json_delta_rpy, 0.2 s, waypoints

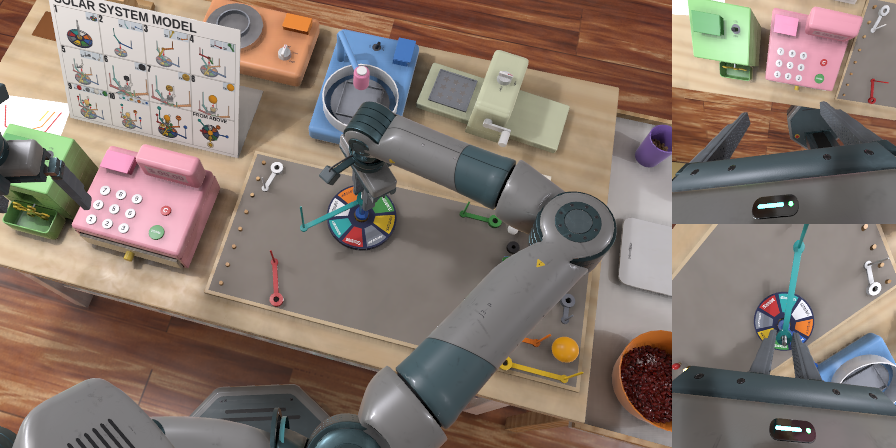R 563 -299 122, 0 1 -100, 90 43 0, 28. L 493 247 305, 0 0 -100, 0 -100 0, 128. Base. Camera 83 -232 1177, 37 -1 -93, -4 -100 -1

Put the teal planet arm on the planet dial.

{"right": {"position": {"x": 0.0, "y": 0.7, "z": -22.9}, "rotation": {"roll": 0.1, "pitch": -0.2, "yaw": -0.5}, "grip": 0.14}, "left": {"position": {"x": 0.0, "y": -0.1, "z": 0.1}, "rotation": {"roll": 0.0, "pitch": -0.1, "yaw": 0.0}}, "base": {"forward": 0.0, "left": 0.1, "turn_left": 0.0}}
